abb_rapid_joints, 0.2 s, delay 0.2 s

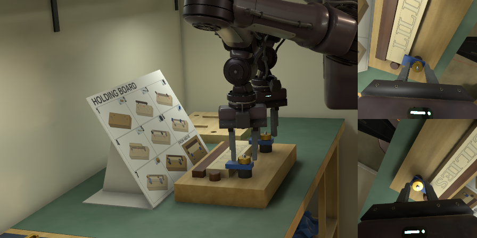R joints 126 25 -126 137 -54 9 -110, 304 -99 99, 0 0 -100, 83 56 0, 38. L joints 112 36 -113 135 -71 5 109, 320 116 100, 0 0 -100, -98 -22 0, 38. Torso joints 749. Base. Camera 31 1461 514, 31 -92 -22, -95 -30 -6
T_ROB_R: MoveAbsJ [126.0,25.1,-125.9,137.3,-54.5,9.0,-109.5], vmax, fine, tool0;
T_ROB_R: g_MoveTo 38.2;
T_ROB_L: MoveAbsJ [111.8,36.2,-113.2,134.9,-70.7,5.1,108.6], vmax, fine, tool0;
T_ROB_L: g_MoveTo 38.2;
Set_torso [748.8];
Set_base [0.0,0.0,0.0];

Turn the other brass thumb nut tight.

T_ROB_R: MoveAbsJ [129.9,22.5,-129.5,137.7,-49.6,9.9,-160.5], vmax, fine, tool0;
T_ROB_R: g_MoveTo 0.2;
T_ROB_L: MoveAbsJ [108.8,37.0,-110.0,134.7,-73.6,4.4,160.3], vmax, fine, tool0;
T_ROB_L: g_MoveTo 0.2;
Set_base [0.0,-0.1,0.0];
